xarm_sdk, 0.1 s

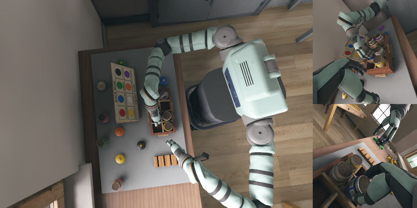R 523 27 100, 0 0 -100, 9 100 0, 43, tips 14 11 104, 18 66 105, 3 66 105. L 474 201 164, 0 0 -100, -50 86 0, 59, tips 12 -3 104, 18 -75 105, 3 -75 105. Base. Camera 541 98 1105, -4 -14 -99, -96 27 0
right.set_servo_cartesian([523.1, 27.2, 99.6, -179.9, -0.1, 174.6])
right.set_gripper_position(451)
right.move_thumb(13.7, 10.6, 104.5)
right.move_index(18.2, 66.0, 105.1)
right.move_middle(3.4, 66.0, 105.2)
left.set_servo_cartesian([474.0, 200.6, 164.0, -179.9, 0.0, -149.7])
left.set_gripper_position(627)
left.move_thumb(12.2, -3.1, 104.2)
left.move_index(17.8, -75.2, 105.4)
left.move_middle(3.1, -75.1, 105.3)
base.move(0.0, 0.0, 0.0)

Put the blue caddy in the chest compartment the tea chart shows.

right.set_servo_cartesian([523.1, 27.4, 87.8, -180.0, 0.0, 174.6])
right.set_gripper_position(298)
right.move_thumb(14.9, 28.5, 101.5)
right.move_index(17.5, 54.8, 103.2)
right.move_middle(4.1, 59.7, 103.6)
left.set_servo_cartesian([473.9, 200.4, 164.2, -180.0, 0.1, -149.7])
left.set_gripper_position(632)
left.move_thumb(12.2, -2.4, 104.2)
left.move_index(17.8, -75.4, 105.4)
left.move_middle(3.2, -74.9, 105.3)
base.move(0.2, 0.1, 0.0)
